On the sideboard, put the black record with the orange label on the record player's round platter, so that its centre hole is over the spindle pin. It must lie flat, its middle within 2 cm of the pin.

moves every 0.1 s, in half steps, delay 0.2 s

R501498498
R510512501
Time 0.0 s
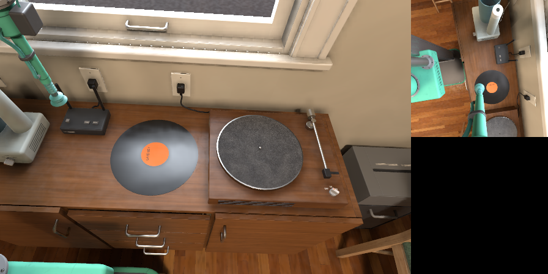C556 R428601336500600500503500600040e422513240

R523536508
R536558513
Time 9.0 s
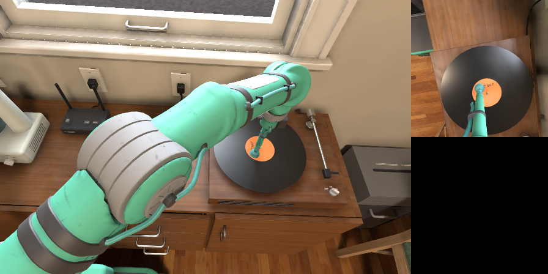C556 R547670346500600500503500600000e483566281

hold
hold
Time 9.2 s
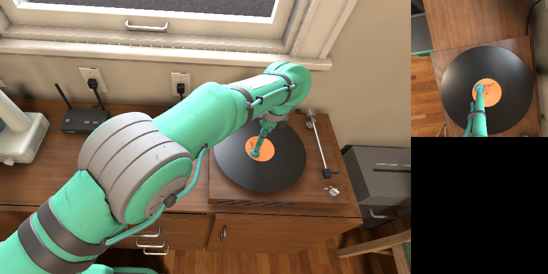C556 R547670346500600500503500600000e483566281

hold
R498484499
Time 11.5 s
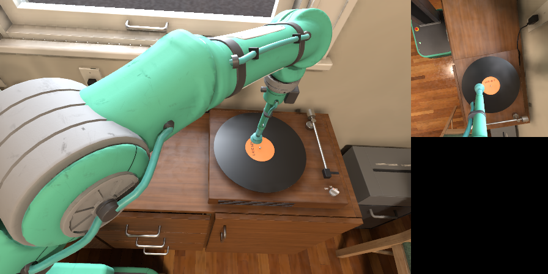C556 R541638339500600500503500600040e473545272

hold
hold
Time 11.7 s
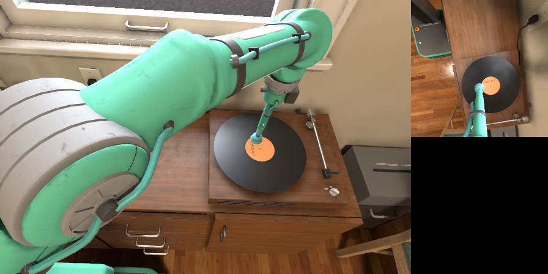C556 R541638339500600500503500600040e473545272

hold
hold
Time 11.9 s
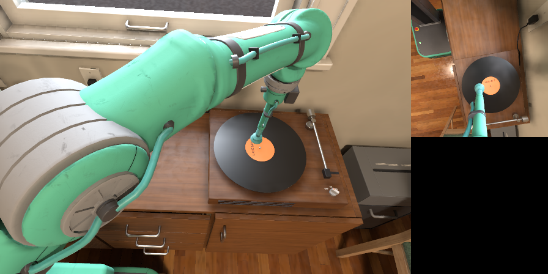C556 R541638339500600500503500600040e473545272

done
